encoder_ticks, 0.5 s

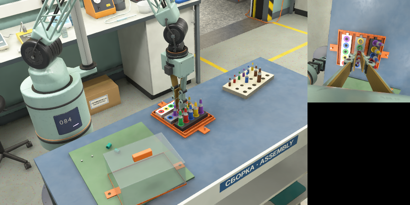R joints -42 34 123 0 23 -54, 491 418 84, 0 0 -100, 99 10 0, 15. Torso joints 146. Base. Camera 1498 -285 930, -72 41 -56, 54 83 -9
1568,2433,3452,2047,2309,1437,15,146,0,0,2048

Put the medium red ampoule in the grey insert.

1568,2445,3455,2047,2292,1437,11,146,0,0,2048
